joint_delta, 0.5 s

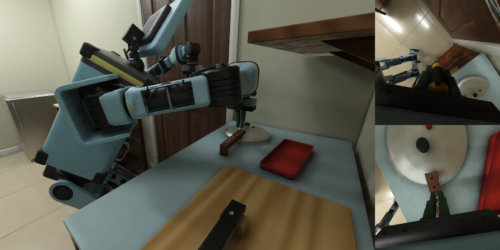R joints 134 21 -96 81 -80 90 16, 579 -92 91, 1 0 -100, 69 -72 1, 8. L joints 156 54 -94 113 118 -103 138, 428 253 229, -2 -1 -100, 97 -24 -1, 33. Torso joints 306. Base. Camera 248 -761 349, 13 93 -33, 99 -15 -3

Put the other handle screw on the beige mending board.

R530698499733512507535492 L500500500500500500500467 B500500500
